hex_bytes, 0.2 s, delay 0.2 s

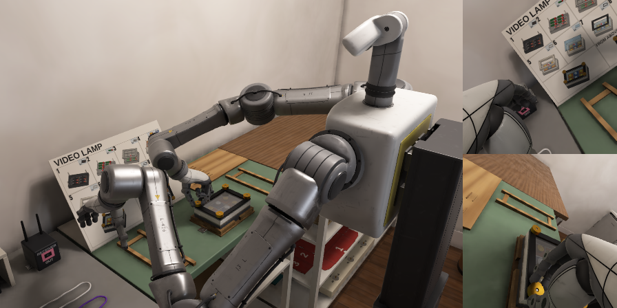R -107 753 1145, 2 100 1, 87 -2 50, 14, tips 16 36 134, 26 66 135, 7 66 134, -11 44 65. L -313 668 865, 0 100 0, 78 0 -63, 104, tips 7 24 126, 25 -126 126, 7 -126 127, -11 -127 123. Base. Camera 830, 0 45 89, 100 -1 0

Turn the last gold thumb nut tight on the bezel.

8008008007FA7FD86FFFF80080080080480E8038008008008008067F4800800800800800800000800800800800800800800800800800800800800800800
